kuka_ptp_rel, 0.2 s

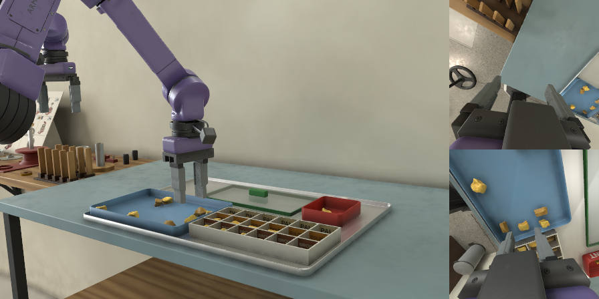R joints 155 3 -33 122 30 -43 -96, 375 -431 71, 0 0 -100, 87 -49 0, 43. L joints 136 -9 28 57 16 -97 57, 586 39 230, 0 0 -100, 0 -100 0, 94. Torso joints 684. Base. Camera -494 -815 327, 93 33 -17, 33 -94 -3

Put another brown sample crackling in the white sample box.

R: PTP_REL {A1 -2.89, A2 2.91, A3 1.21, A4 -0.24, A5 -1.61, A6 4.62, A7 -3.25}
